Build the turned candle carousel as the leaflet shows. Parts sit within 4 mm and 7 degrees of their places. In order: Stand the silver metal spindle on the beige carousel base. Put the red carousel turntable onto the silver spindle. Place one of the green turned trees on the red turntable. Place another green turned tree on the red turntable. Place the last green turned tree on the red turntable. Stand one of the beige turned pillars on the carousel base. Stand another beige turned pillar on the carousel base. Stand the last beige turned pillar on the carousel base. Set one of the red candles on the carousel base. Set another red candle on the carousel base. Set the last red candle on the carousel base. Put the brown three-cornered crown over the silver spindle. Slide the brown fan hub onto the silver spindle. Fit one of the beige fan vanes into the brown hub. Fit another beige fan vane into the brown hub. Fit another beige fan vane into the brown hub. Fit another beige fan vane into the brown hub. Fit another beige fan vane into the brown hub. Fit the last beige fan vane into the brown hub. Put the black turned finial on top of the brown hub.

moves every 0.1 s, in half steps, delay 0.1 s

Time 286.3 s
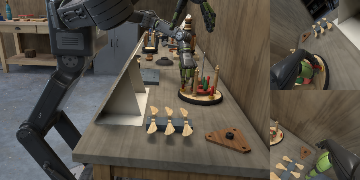C521 R544522446499600500599501487096t515488623i521606624m504606625r487607622l472604602e484503388 L561596528501600501490499600008t515466625i524443625m507442626r491459563l479461557e519530611

Lt500508500i500490500m500490500r500500501l500500501
Lt500506500i500492500m500493500r500500502l500500501
Ll500500501
Li500499500r499501501l500500501
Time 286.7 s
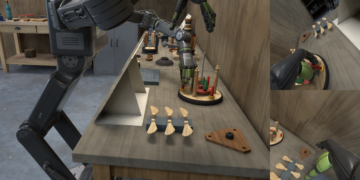C521 R544522446499600500599501487096t515488623i521606624m504606625r487607622l472604602e484503388 L561596528501600501490499600025t515473625i524434625m507433626r491459564l479461558e519530611

hold
hold
L499490502r500500501
L497482501
L497472501
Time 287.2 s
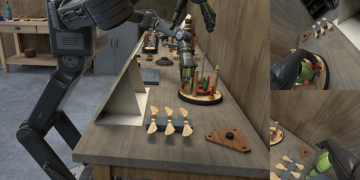C521 R544522446499600500599501487096t515488623i521606624m504606625r487607622l472604602e484503388 L561595528501600501490499600027t515474625i524433625m507432626r490460566l478461559e518530611

L498466499
L498466499
L497470501
L497480501
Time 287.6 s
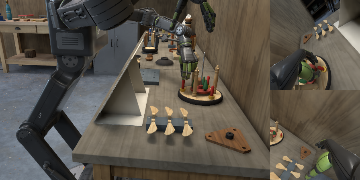C521 R544522446499600500599501487096t515488623i521606624m504606625r487607622l472604602e484503388 L561588528501600501490499600027t515474625i524433625m507432626r490460566l478461559e518527612

hold
L498498499
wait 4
Ri501500500r500492501l500499501
Ri502500500m501500500r500462496l502480507
Rm502500500r502437471l505448498
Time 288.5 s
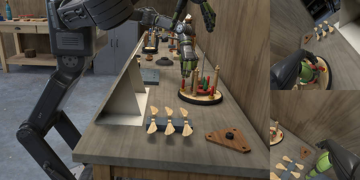C521 R544522446499600500599501487096t515488623i521606624m504606625r487605622l472604602e484503388 L561587528501600501490499600027t515474625i524433625m507432626r490460566l478461559e518526613

Ri502500500m502500500r502446450l507437471
Rr502473451l505458452
Rr501495472
Rl500500482
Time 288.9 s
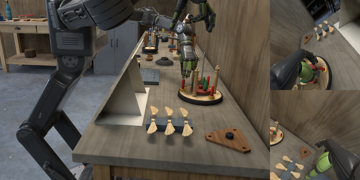C521 R544522446499600500599501487096t515488623i524605624m506606625r489540576l479538579e484503388 L561587528501600501490499600027t515474625i524433625m507432626r490460566l478461559e518526613

hold
R505502498500502500500t500511501i500485501m500488500r500500499l501501498 L497490501
R518508491500504500500t500512501 L499474504
R534520482500508500500t500513501i500487500m500488500 L499452510
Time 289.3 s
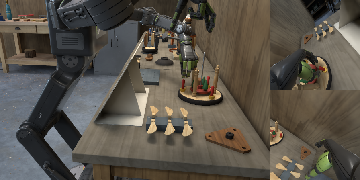C521 R545523445499600500599501486096t515490624i524602625m506604625r490540567l479538561e484504388 L561586528501600501490499600027t515474625i524433625m507432626r490460566l478461559e518526613

R552534474500512500500t500512500i500490500m500488500 L496434522
R562548469500518500500t500513500i500488500m500488500 L496424541
R565558466501522498500t500512500i500490500m500488500 L496424560e472464537
R564566468499526497500t500504500i500495500m500495500 L497432575
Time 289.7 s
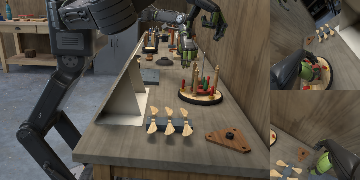C521 R555530440498600500597502477063t515507624i524584626m506587625r490540566l479539560e487507390 L561574533501600501490499600027t515474625i524433625m507432626r490460566l478461559e516521617

R559574470499528497500t500503500i500498500m500495500 L494440583499502502500
R554578474501528498500t500503500 L494452589
R549584475501528498500t500503500i500498500r500500499 L495460592
R544588477499530497500t500510499i499494499m500495499r500500498l500500498 L495468585
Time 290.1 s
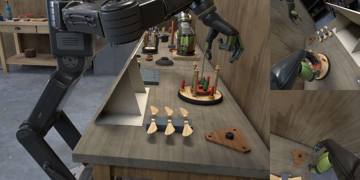C521 R569546434499600501591501458050t515514624i524578626m506579625r490540566l479539560e491514393 L560561551501600501491499600027t515474625i524433625m507432626r490460566l478461559e506516626

R539590480499530497500t500502500i500498500m500498500r500501500l500500499 L495474575
R531594483501530498500t500499500i500502500m501500500l500499500 L496482560
R526598486500530500500m500502500r500500501l500500501 L497488545500500500500
R521598488498528499500l500500501 L497492527
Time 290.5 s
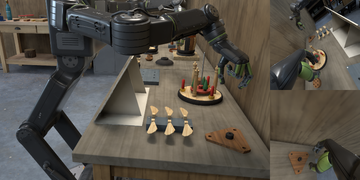C521 R578566429499600501580501439043t515518624i524576625m506576625r490540566l479539559e497522398 L560555567501600500491500600027t515474625i524433625m507432626r490460566l478461559e498515632

R516598491499524497500 L499496510
R509594493501522498500
R504580495501518498500
R501560498499512497500
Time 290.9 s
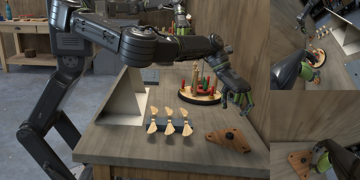C521 R582588427499600500567501425047t515516624i524578625m506578625r490540566l478539560e501531404 L560555571501600500491500600027t515474625i524433625m507432626r490460566l478461559e496515633

R498544499498508499500
R499528497500504500500 L496498499
R498512499
hold
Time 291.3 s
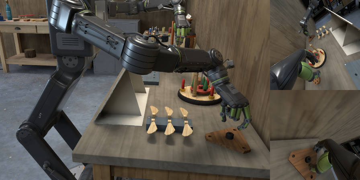C521 R583599427500600500561500421047t515516624i524578625m506578625r490540566l478539560e502536408 L560555571500600500491500600027t515474625i524433625m507432626r490460566l478461559e496515633

hold
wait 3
R497496497 L497496497
hold
R496496499
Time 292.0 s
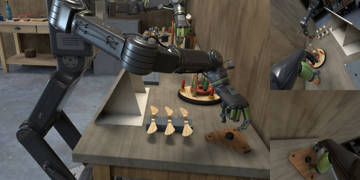C521 R582599427500600500561500421047t515516624i524578625m506578625r490540566l478539560e502536408 L560555571500600500491500600027t515474625i524433625m507432626r490460566l478461559e496515633

L499498497
hold
hold
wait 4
R496512499
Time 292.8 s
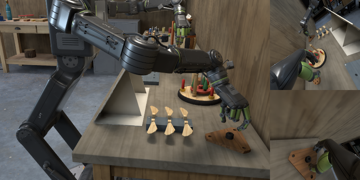C521 R582599427500600500561500421047t515516624i524578625m506578625r490540566l478539560e502536408 L560555571500600500491500600027t515474625i524433625m507432626r490460566l478461559e496515633

R496526499
R496534499
R498530499
R498526499
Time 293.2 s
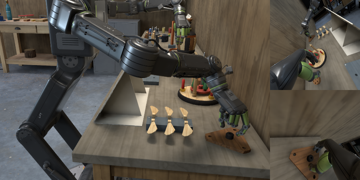C521 R582605427500600500562500421047t515516624i524578625m506578625r490540566l478539560e502538408 L560555571500600500491500600027t515474625i524433625m507432626r490460566l478461559e496515633

R497518501
R498512499
R498510499
hold
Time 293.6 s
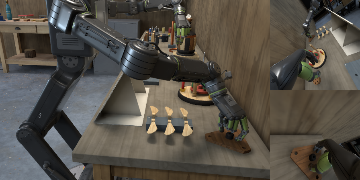C521 R582609427500600500561500421047t515516624i524578625m506578625r490540566l478539560e502540410 L560555571500600500491500600027t515474625i524433625m507432626r490460566l478461559e496515633

hold
hold
Rt500506500i500495500m500496500
hold
Ri500495500m500496500
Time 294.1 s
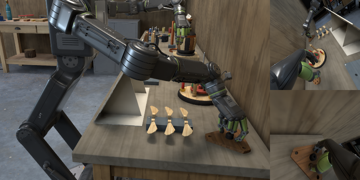C521 R582609427500600500562500421043t515518624i524576625m506576625r490540566l478539560e502540410 L560555571500600500491500600027t515474625i524433625m507432626r490460566l478461559e496515633

Rt500504500i500495500m500496500
Rt500504500i500495500m500496500
Rt500504500i500495500m500496500
Rt500504500i500495500m500496500
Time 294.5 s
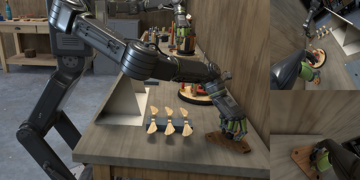C521 R582609427500600500562500421031t515524624i524569625m506571625r490540566l478539560e502540410 L560555571500600500491500600027t515474625i524433625m507432626r490460566l478461559e496515633

Rt500504500i500495500m500496500
Rt500504500i500495500m500496500
Rt500505500i500495500m500496500
Rt500505500i500495500m500496500
